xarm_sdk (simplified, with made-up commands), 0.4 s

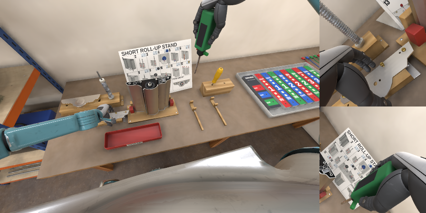R 471 -253 427, 0 0 -100, 95 31 1, 36, tips 14 20 124, 23 70 125, 6 71 125. L 489 179 31, 3 -4 -100, -100 3 -3, 76, tips 15 -1 125, 24 -92 125, 7 -92 125. Base. Camera 119 -17 622, 53 -13 -84, -24 -97 0
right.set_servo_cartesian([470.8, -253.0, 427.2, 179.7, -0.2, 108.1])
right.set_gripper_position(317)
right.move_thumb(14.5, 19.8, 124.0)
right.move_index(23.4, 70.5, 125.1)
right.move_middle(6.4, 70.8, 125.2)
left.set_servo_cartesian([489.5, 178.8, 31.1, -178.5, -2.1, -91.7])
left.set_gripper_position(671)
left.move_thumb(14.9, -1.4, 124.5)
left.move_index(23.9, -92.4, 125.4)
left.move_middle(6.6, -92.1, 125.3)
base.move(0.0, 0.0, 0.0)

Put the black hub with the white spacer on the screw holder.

right.set_servo_cartesian([470.3, -253.0, 428.3, 179.7, -0.2, 108.1])
right.set_gripper_position(184)
right.move_thumb(16.8, 51.8, 114.0)
right.move_index(22.0, 54.1, 121.3)
right.move_middle(5.4, 55.5, 119.9)
left.set_servo_cartesian([489.7, 179.5, 65.1, -178.4, -2.1, -91.6])
left.move_thumb(14.9, -1.2, 124.5)
left.move_index(23.8, -92.6, 125.4)
left.move_middle(6.6, -92.4, 125.3)
base.move(0.1, 0.0, 0.0)
